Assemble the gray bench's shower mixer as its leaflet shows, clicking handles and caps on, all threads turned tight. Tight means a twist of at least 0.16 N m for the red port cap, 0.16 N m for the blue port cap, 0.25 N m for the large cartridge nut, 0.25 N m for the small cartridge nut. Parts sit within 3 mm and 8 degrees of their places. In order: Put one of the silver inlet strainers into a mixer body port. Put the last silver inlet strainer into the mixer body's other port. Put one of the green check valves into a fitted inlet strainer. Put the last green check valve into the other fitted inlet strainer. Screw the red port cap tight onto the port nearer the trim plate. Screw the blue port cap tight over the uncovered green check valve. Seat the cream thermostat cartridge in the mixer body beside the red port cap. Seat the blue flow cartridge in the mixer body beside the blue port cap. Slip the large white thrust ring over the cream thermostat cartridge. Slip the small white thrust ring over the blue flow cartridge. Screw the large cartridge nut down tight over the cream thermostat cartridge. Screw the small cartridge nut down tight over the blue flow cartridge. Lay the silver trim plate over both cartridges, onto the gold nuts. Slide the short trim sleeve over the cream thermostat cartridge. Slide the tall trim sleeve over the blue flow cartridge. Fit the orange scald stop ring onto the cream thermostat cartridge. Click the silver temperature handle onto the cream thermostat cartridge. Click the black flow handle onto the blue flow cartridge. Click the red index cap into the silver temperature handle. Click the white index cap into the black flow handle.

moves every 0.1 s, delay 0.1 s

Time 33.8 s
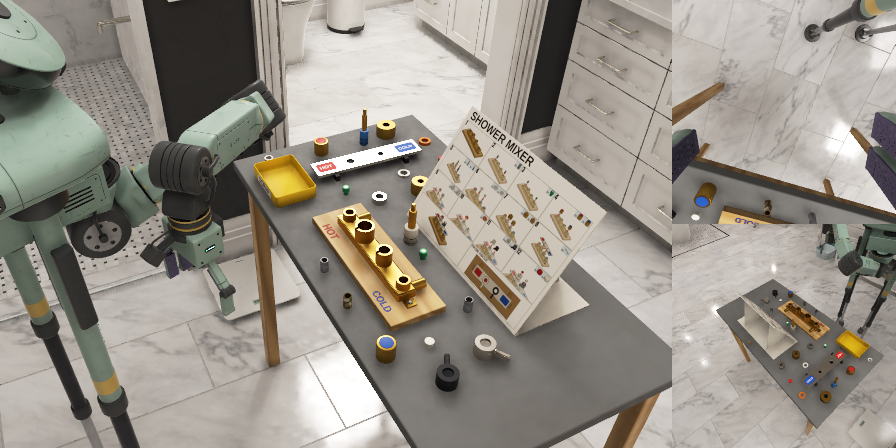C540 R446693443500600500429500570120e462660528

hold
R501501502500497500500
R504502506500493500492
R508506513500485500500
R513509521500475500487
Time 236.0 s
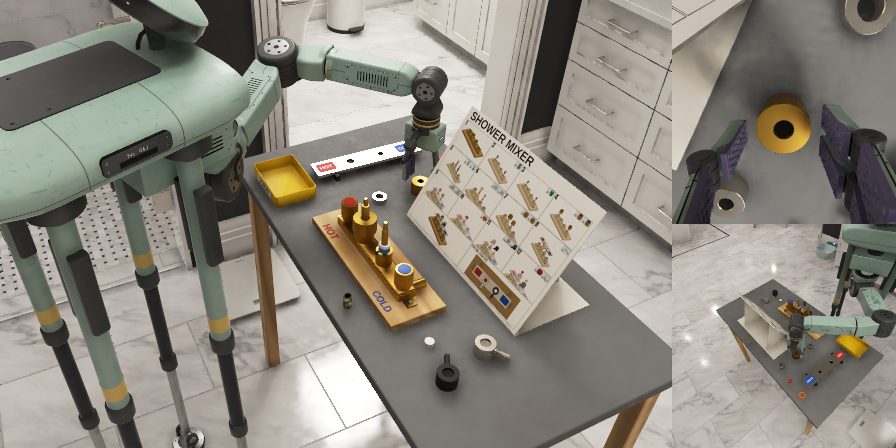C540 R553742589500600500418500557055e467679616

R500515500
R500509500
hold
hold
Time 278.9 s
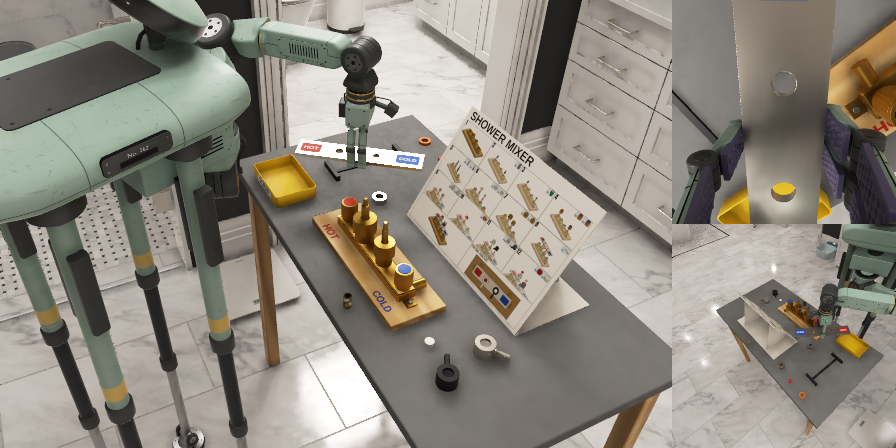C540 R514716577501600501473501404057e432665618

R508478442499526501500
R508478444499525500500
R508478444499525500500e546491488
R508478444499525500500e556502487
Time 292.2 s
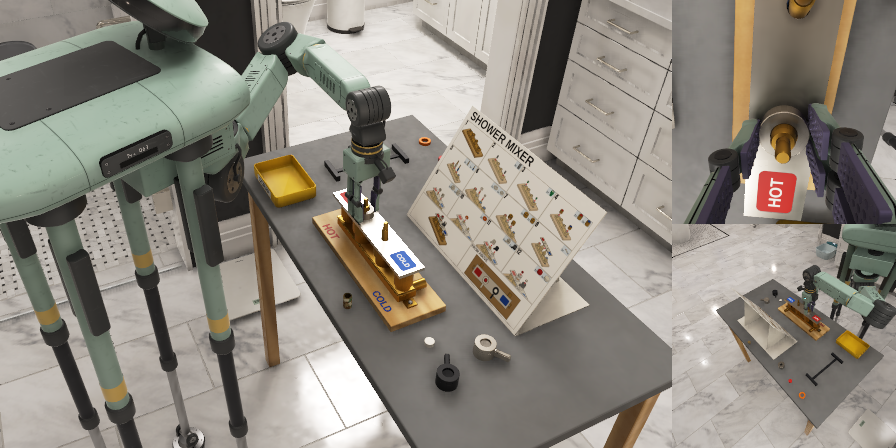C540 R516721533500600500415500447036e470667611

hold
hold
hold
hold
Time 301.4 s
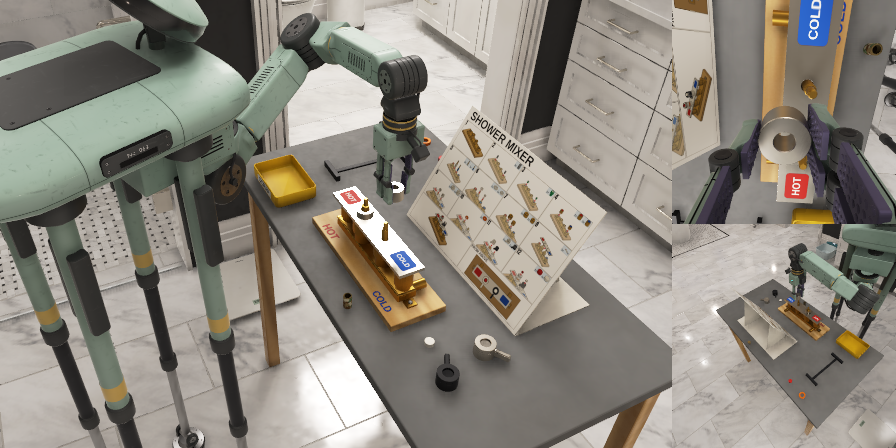C540 R528701517500600501411501455036e488658595

R496528492e516528503
R499521497
R500511499
R500504500
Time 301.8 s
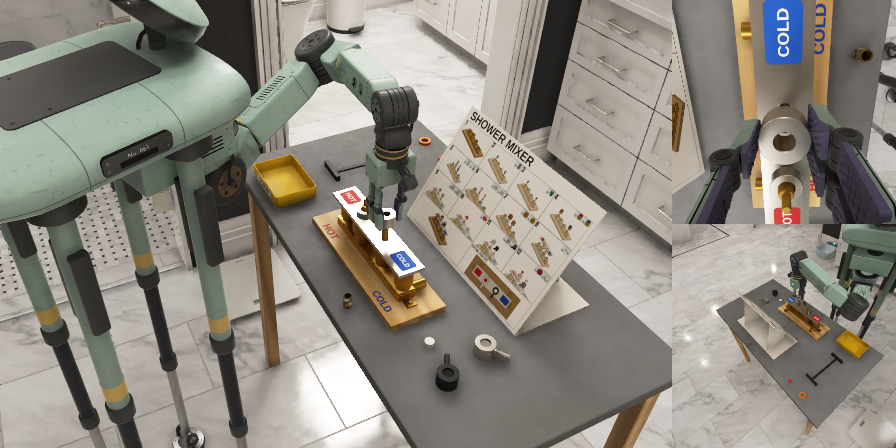C540 R526711513500600500409500458036e492665596

hold
hold
hold
R499502500
R499505500
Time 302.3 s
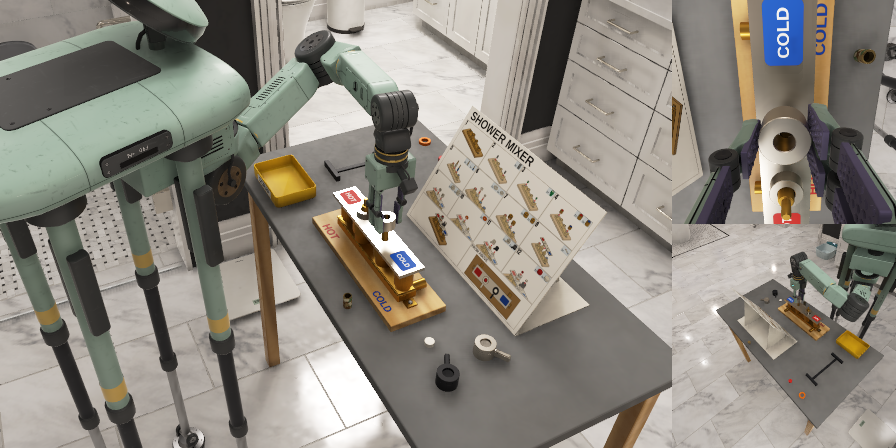C540 R526712513500600500409500458036e492665596

R499506501
R500506500
R500506500
R500506500
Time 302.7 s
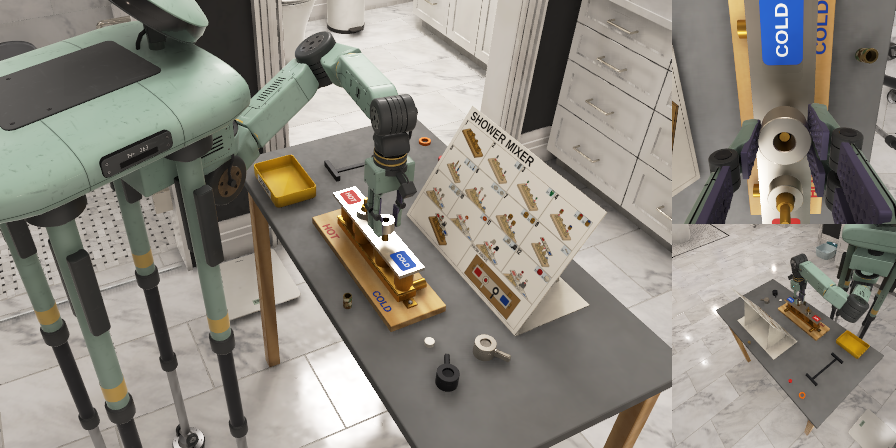C540 R526715513499600500409500458036e493667596

R500506500
R500506500
R500506500
R500506500
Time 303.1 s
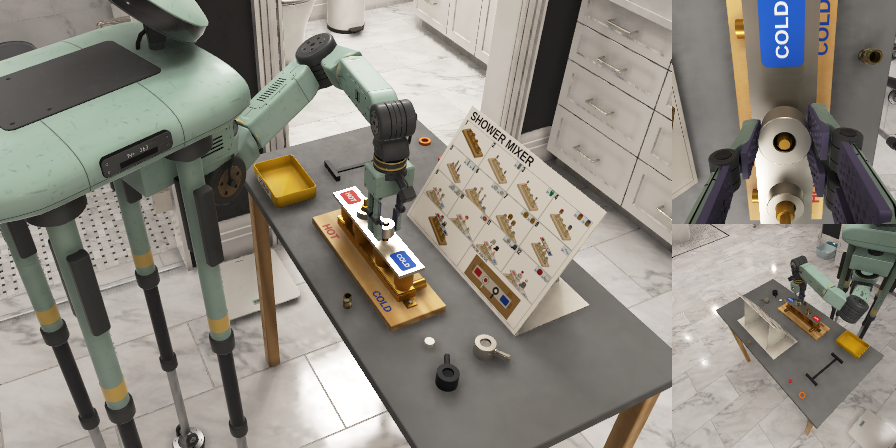C540 R526717513500600500409500458036e493668597

R500506500
R500505500
R500506500
R500506500
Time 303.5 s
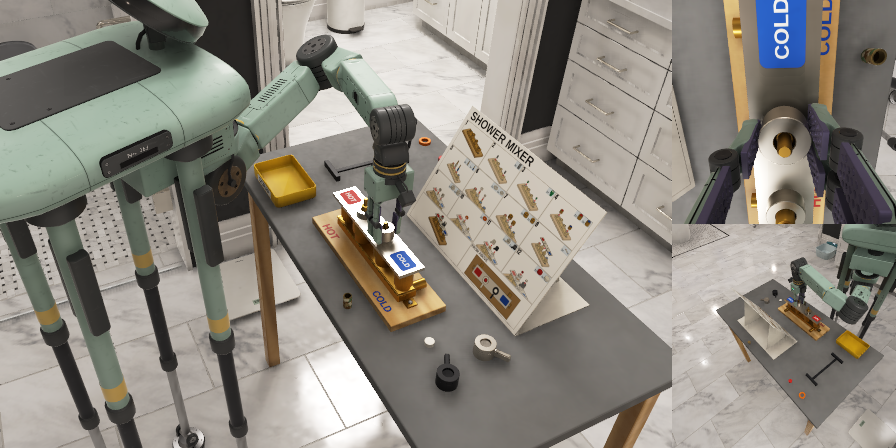C540 R526720513500600500409500458036e493669597

hold
hold
hold
R500500500500500500511
hold
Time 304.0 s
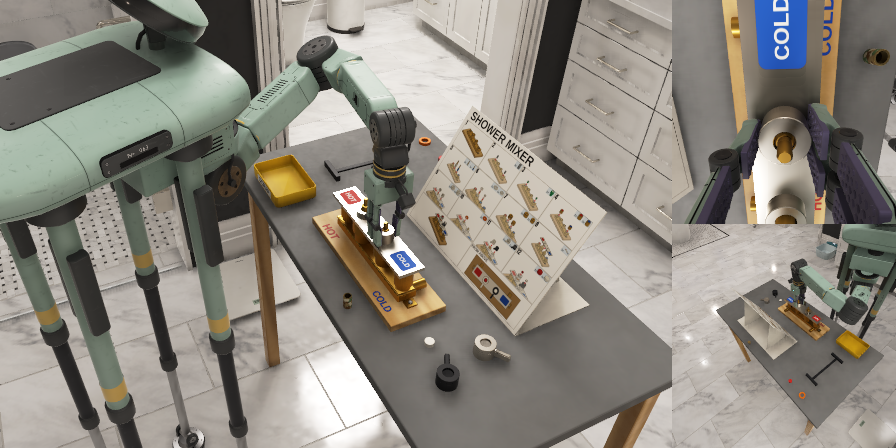C540 R526721513500600500409500458036e493669597

hold
hold
hold
hold
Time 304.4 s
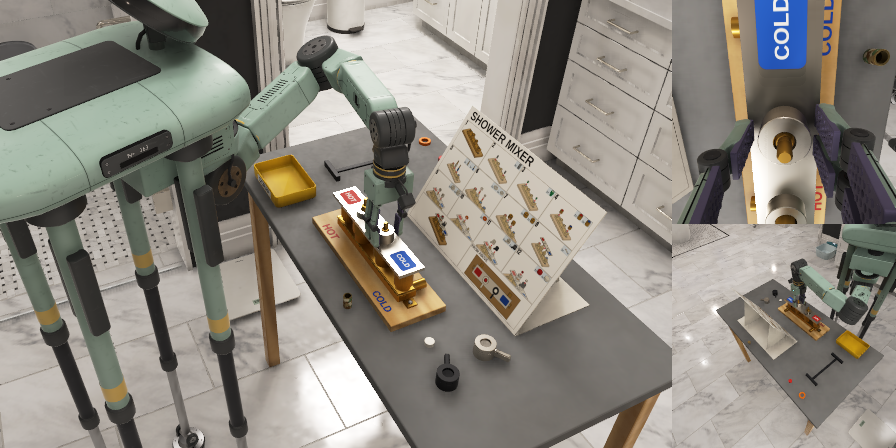C540 R526721513500600500409500458047e493669597

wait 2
R500491500
R500481501
R501466504500499500500
R503458509500497500500
R507467522500492500500
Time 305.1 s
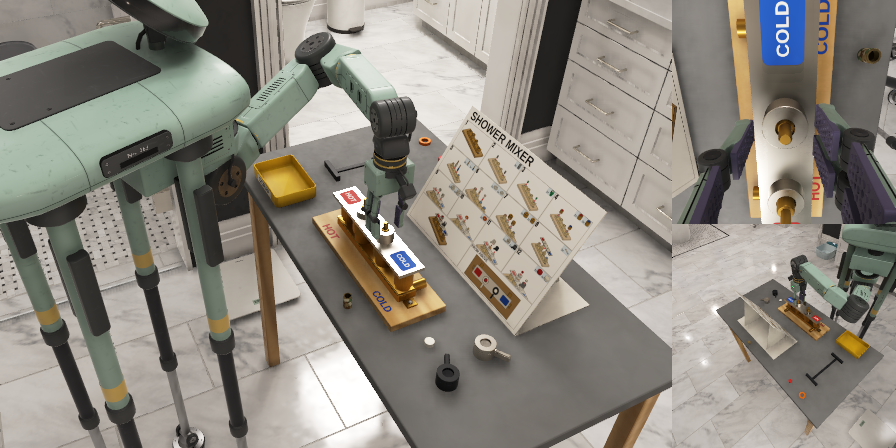C540 R526711514500600500409500458047e491664597

R510483537500487500503
R513500551500483500500
R515509557500481500500
R516514559501479500500
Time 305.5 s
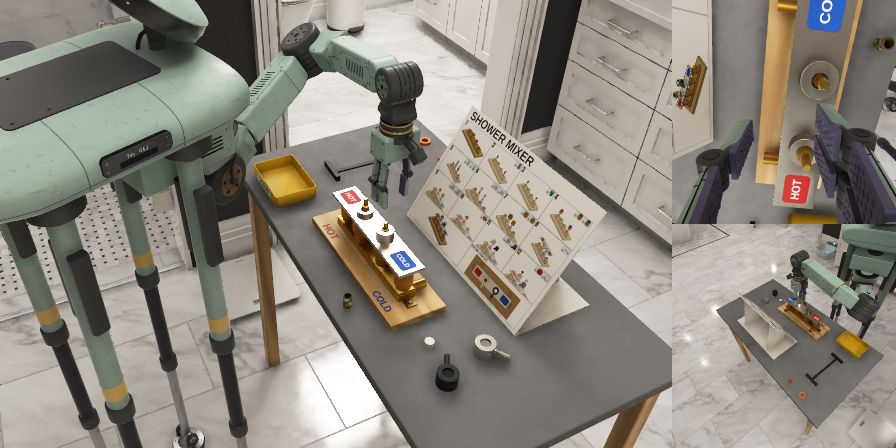C540 R530705528500600499417500444050e483664603

R517515561501478500500e472514521
R517515561501479500500
R516514560500480500500
R516514562501479500500
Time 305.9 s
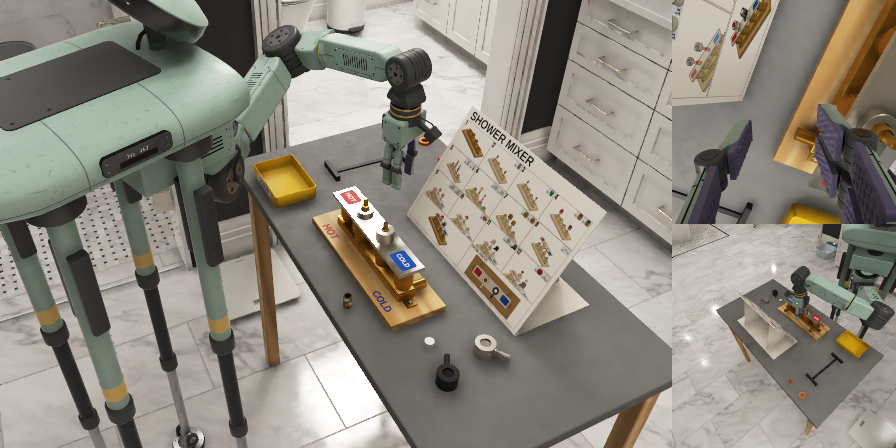C540 R537711555500600499440499420050e469670613

R516514561501479500503
R517514561501479500503
R517514559501479499500
R517514560501479499500
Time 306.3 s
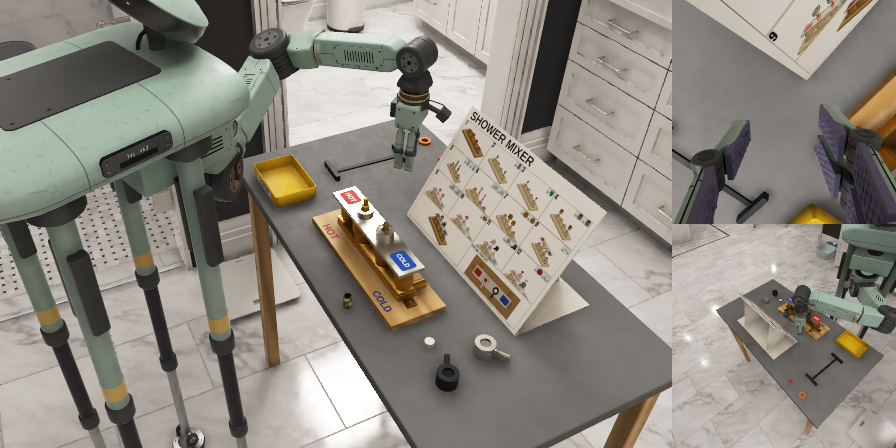C540 R544717580499600499466499406053e463674616

R517514560501479499500
R517514560501479500500
R517514559501480500500
R517515561501479499500
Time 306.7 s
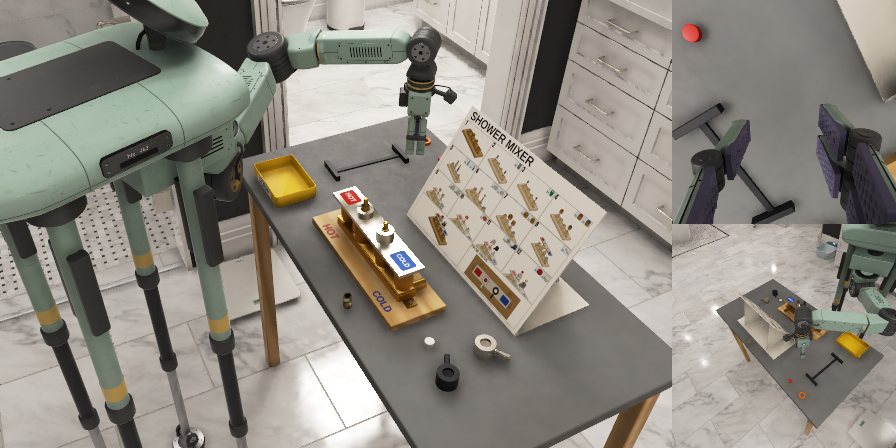C540 R550722601500600499492499400053e462676617

R517515560501479499500
R517514560501479499500
R518514557501480499503
R516515553501482500500
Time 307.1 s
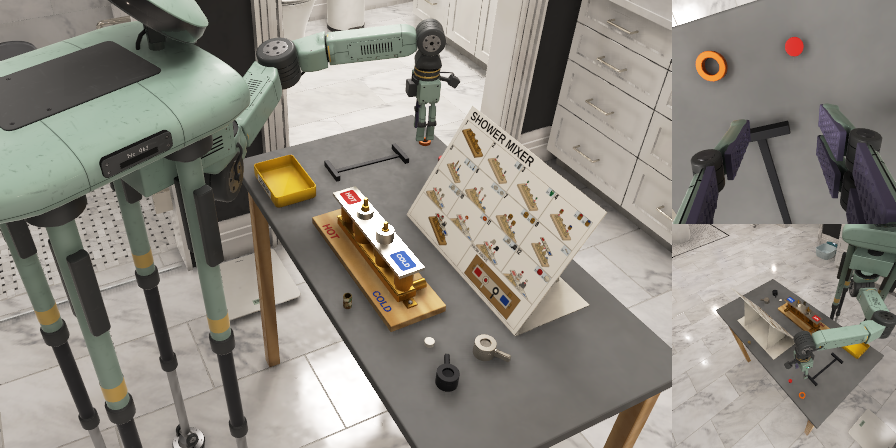C540 R557728629500600499525499403053e470680615

R513516543501485500500
R509517526502491499500
R505518513502496499500
R503512503
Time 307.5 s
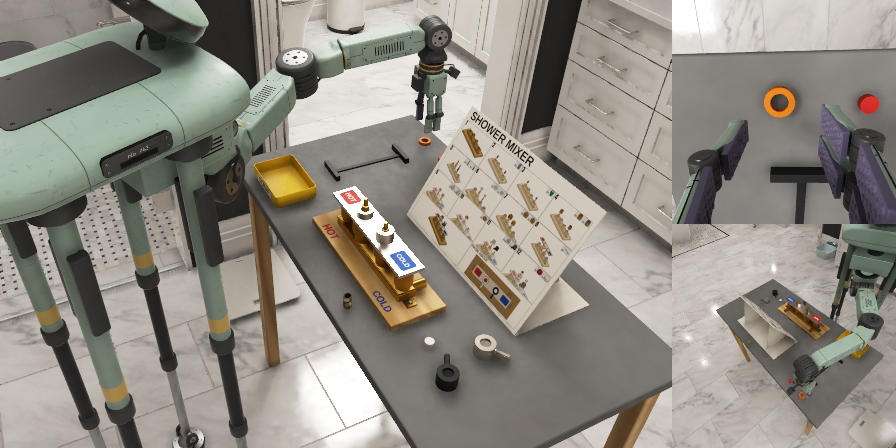C540 R561735645500600499542499409056e478684612

hold
hold
hold
R501504500500500500497
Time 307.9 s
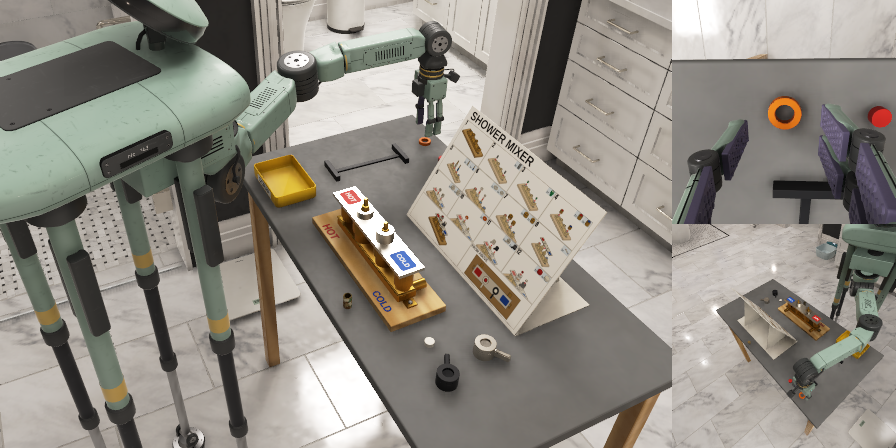C540 R562737645500600500542500409056e478685613

R501510500500500500492
R500519499
R500523499500500500495
R500521499
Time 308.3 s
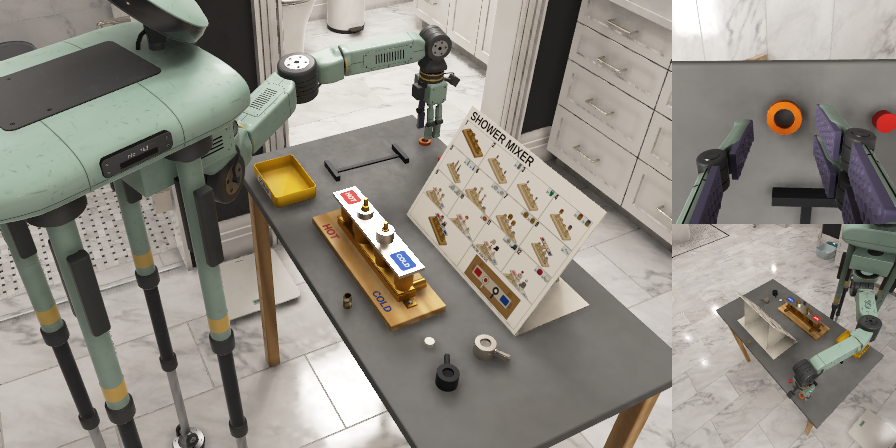C540 R562743645500600500542500409047e477688613

R501514500
R500507500
hold
hold
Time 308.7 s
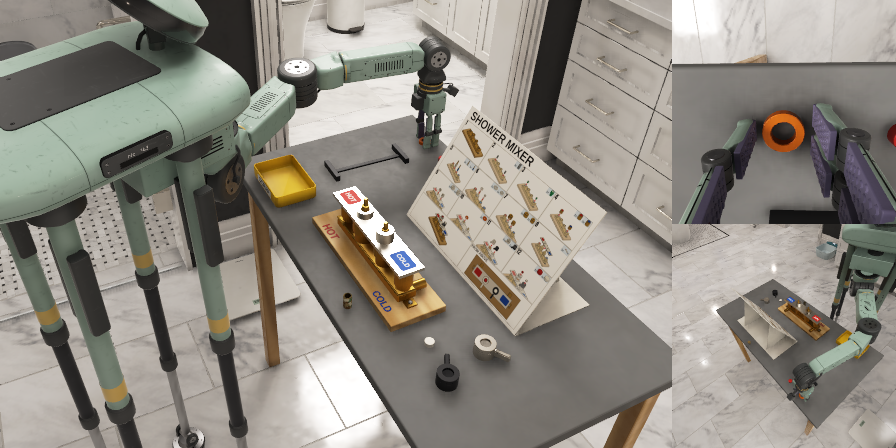C540 R562748645500600500542500409044e477690614

hold
R500500500500500500484
hold
hold
hold
